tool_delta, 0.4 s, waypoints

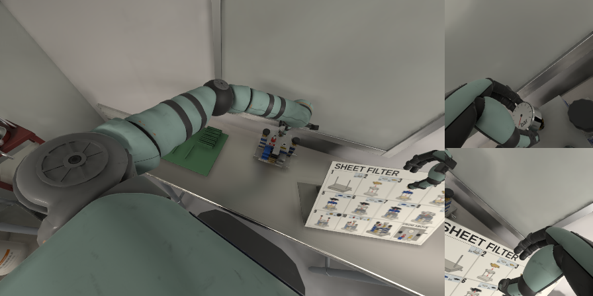R 467 337 160, 0 100 0, 53 0 85, 43, tips 12 12 104, 18 67 105, 3 67 106. L 280 505 477, 0 100 1, -17 1 -98, 39, tips 12 -12 104, 18 -65 105, 3 -62 106. Base. Head 33 54. Camera 673, 0 81 59, 100 0 0

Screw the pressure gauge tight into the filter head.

R501500500500500500501t500500500m500501500 L499501501499501599481t501484498i500512498m501504498 B500500500 E500500
